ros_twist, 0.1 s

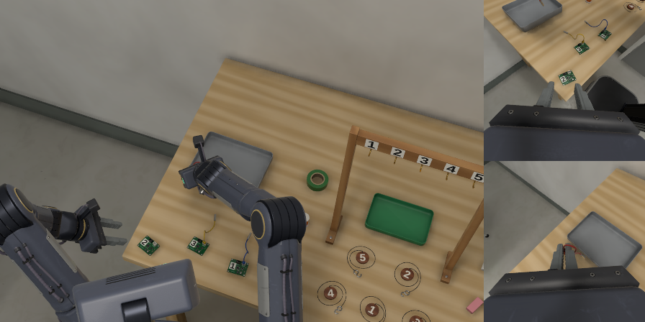R 578 181 908, 47 46 -75, 68 -74 -2, 4. L 357 318 866, 41 -53 -74, -80 -61 0, 40. Camera -290 -252 2486, 50 17 -85, 29 -96 -2

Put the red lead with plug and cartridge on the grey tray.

right_twist: {linear: {x: 0.216, y: -0.059, z: -0.005}, angular: {x: -0.11, y: 0.15, z: -0.35}}
right_gripper: {position: 0.000}
left_twist: {linear: {x: 0.000, y: 0.000, z: 0.000}, angular: {x: 0.00, y: 0.00, z: 0.00}}
left_gripper: {position: 0.040}
